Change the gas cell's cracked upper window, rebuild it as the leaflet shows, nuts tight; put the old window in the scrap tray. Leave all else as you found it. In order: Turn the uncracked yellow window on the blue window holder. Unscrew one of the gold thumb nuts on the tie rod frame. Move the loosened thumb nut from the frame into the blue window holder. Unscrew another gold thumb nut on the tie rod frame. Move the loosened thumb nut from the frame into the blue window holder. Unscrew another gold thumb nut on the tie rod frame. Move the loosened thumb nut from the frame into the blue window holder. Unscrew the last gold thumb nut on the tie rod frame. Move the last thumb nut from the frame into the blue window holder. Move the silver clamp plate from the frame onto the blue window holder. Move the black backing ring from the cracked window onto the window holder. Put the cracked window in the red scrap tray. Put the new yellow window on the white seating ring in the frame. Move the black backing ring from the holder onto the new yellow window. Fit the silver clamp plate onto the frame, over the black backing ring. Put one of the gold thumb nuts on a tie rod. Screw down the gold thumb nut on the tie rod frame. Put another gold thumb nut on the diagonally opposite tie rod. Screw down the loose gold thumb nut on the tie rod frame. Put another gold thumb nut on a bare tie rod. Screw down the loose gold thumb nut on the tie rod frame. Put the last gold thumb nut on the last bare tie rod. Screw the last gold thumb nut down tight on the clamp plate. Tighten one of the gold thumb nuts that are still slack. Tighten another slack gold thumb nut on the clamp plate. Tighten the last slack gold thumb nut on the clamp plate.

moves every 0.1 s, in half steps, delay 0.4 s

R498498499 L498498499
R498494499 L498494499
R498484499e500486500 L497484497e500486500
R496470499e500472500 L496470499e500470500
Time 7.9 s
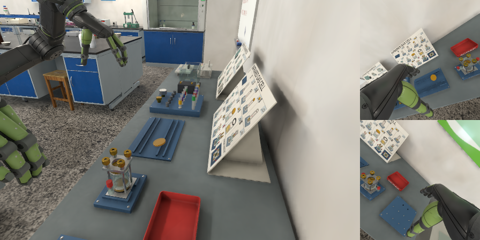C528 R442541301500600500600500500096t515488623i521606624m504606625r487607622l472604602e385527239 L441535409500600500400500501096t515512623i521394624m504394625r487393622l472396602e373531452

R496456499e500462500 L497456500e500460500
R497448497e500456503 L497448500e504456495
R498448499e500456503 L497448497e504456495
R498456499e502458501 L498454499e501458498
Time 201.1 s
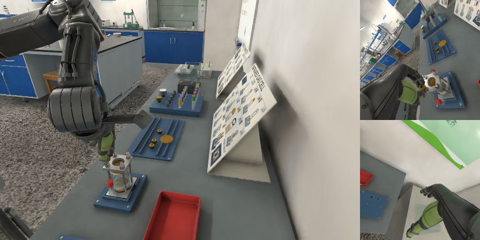C528 R428508259500600500591500458096t515488623i521606624m504606625r487607622l472604602e351493226 L456578351487599507515509402011t515466624i524440625m506441625r490457556l478458551e438502385

L537492604500610500500t501487496e471478641
L539500608500610500500t501486495i498508497m500506497e454500669
L536510600500602500500t501485495i498509497m499507497e440528673
L529520583500590500500e433550657
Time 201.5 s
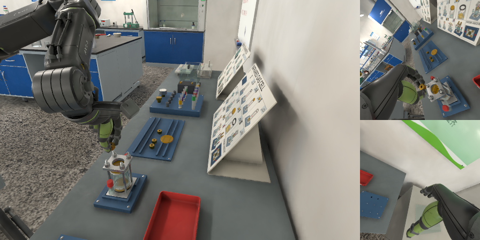C528 R428508258500600500591500458096t515488623i521606624m504606625r487607622l472604602e350493226 L460572360492599511471508405011t516466624i524440625m506441625r490457556l478458551e435494400

L522528569501578498500e427574640
L518540558500578497500e414606630
L513562546498584499500e406630612
L510578538498588499500e409618580
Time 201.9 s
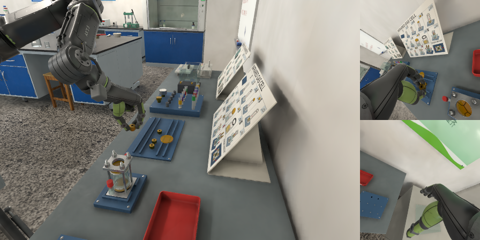C528 R428508259500600500591500458096t515488623i521606624m504606625r487607622l472604602e351494226 L468573382501599513411507454010t516466624i523440625m506441625r490457556l478458551e422499436

L507574532498578499500e431578546
L503556518498562499500e463536524
L501548511498554499500e487510509
L501546508498552499500
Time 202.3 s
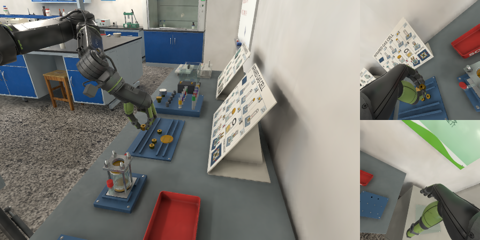C528 R428508259500600500591500458096t515488623i521606624m504606625r487607622l472604602e351494226 L472585393508599509401507515010t516466624i523440625m506442625r490457556l478458551e403523458

L501542508498548499500
L499534507498542499500e515498492
L499530504500540500500e519498490
Re504504501 L499528504500538500500t500488496i499508497m500505498e522500487
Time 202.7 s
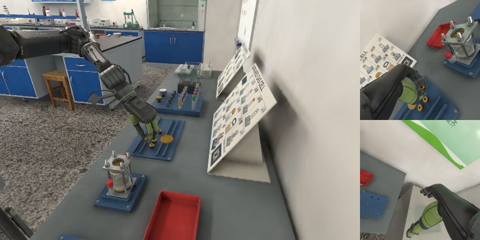C528 R428508259500600500591500458096t515488623i521606624m504606625r487607622l472604602e350493226 L473598397512599504419507559010t516466624i523440625m506442625r490457556l478458551e398527461

L499520502500528497500t500495499i499503499m500502499e519500487
L497518497t500501500i500499500m500499500e516500490
L500508497500506500500t500503500i500497500m500497500e509500492
L497500500500502500500t500504500i500495500m500495500e503500497
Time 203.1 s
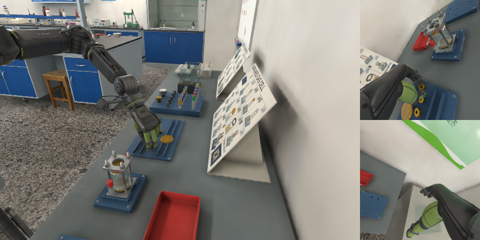C528 R428508259500600500591500458096t515488623i521606624m504606625r487607622l472604602e351494226 L474606398513599499442508581010t515466624i523440625m506442625r490457556l478458551e402526459

Lt500506500i500494500m500492500r500500503l501502502e501500498
L496498499t500507500r500501504l500501503
Lt500507500i500498500r500502507l501502505
Lt500509500i500497500m501496500l500501504
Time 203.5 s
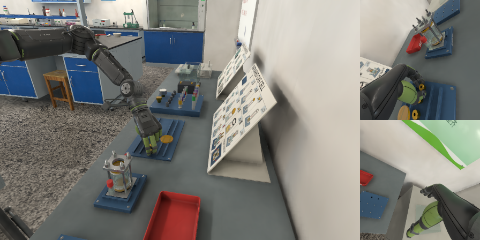C528 R428508259500600500591500458096t515488623i521606624m504606625r487607622l472604602e351494226 L474609398513599498450509586015t515468624i524438625m506439625r490457556l478458551e403526458

L497482500t501522500i500485500m501485500r500499503
L497460500t501531499i500479500m500479500r500500502l500500502
L495432493499492502500t500518500m500483500r500500502
L495410488500484503500t500504500i500491500l500500502
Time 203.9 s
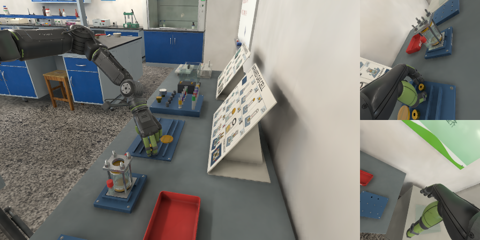C528 R428508259500600500591500458096t515488623i521606624m504606625r487607622l472604602e351494226 L474609398513599498450509586026t515473624i524433625m506432625r490459560l478460554e403526458

L493394483502472504500r500500502
L491386474500460506500r500501501l501500501
L485400456499452507500t500498500
L481422439499446507500l501501501
